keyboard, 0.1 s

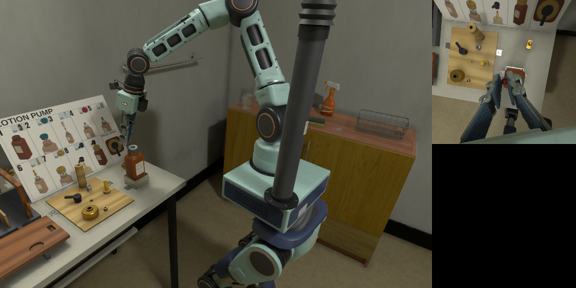R -303 420 846, -25 97 5, 20 1 98, 13. Camera 622, 2 45 89, 100 -4 0

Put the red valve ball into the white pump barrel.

> d9 r1 w4 e1 x2
